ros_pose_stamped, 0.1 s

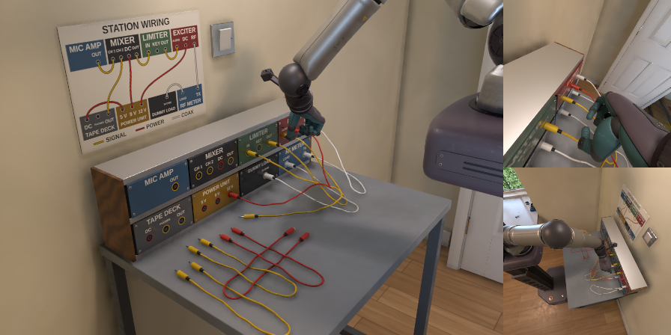R 603 -167 156, 30 1 -95, -3 -100 -2, 6, tips 18 32 106, 18 62 108, 6 43 74, -10 40 66, -22 39 60. Base. Camera -76 785 594, 61 -68 -41, -76 -65 -3
pose: {position: {x: 0.6030, y: -0.1672, z: 0.1560}, orientation: {x: -0.988, y: 0.015, z: -0.152, w: 0.008}}
gripper: {position: 0.0057}
thumb: {thumb_x: 0.0176, thumb_y: 0.0321, thumb_z: 0.1064}
index: {index_x: 0.0178, index_y: 0.0620, index_z: 0.1081}
middle: {middle_x: 0.0062, middle_y: 0.0434, middle_z: 0.0742}
ring: {ring_x: -0.0099, ring_y: 0.0399, ring_z: 0.0663}
little: {little_x: -0.0217, little_y: 0.0391, little_z: 0.0595}
base: {forward: 0.0000, left: 0.0000, turn_left: 0.000}

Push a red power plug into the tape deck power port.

pose: {position: {x: 0.5904, y: -0.1005, z: 0.1544}, orientation: {x: -0.986, y: 0.021, z: -0.164, w: 0.006}}
gripper: {position: 0.0060}
thumb: {thumb_x: 0.0177, thumb_y: 0.0312, thumb_z: 0.1073}
index: {index_x: 0.0176, index_y: 0.0616, index_z: 0.1080}
middle: {middle_x: 0.0062, middle_y: 0.0436, middle_z: 0.0745}
ring: {ring_x: -0.0099, ring_y: 0.0402, ring_z: 0.0656}
little: {little_x: -0.0215, little_y: 0.0390, little_z: 0.0595}
